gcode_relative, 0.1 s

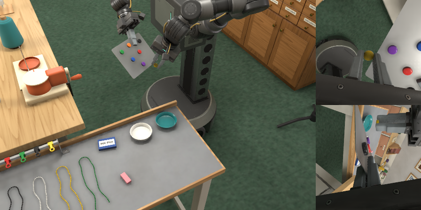R 435 284 218, 11 85 -52, -43 51 74, 1. L 382 400 171, 26 -32 -91, 59 -70 41, 19. Camera 831 1289 946, -32 -62 -72, -89 46 0

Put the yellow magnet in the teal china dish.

T1 G91 G1 X-0.2 Y-0.9 Z-1.0 A1.1 B0.4 C0.0 S0.4
T2 G91 G1 X6.0 Y21.7 Z-7.1 A2.0 B1.8 C0.0 S16.6
